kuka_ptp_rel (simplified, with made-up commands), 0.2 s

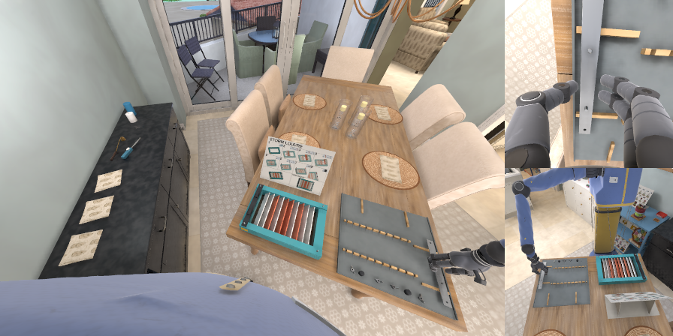R joints 79 70 -123 79 -46 3 12, 600 -755 50, 0 0 -100, 1 100 0, 37, tips 0 -31 177, 15 29 178, -15 28 178. Torso joints 927. Base. Camera 128 16 975, 61 24 -76, 35 -94 -1

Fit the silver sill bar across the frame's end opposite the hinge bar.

PTP_REL {A1 -0.90, A2 -0.50, A3 0.11, A4 -0.53, A5 0.74, A6 0.06, A7 0.15}
GRIP(36.8)
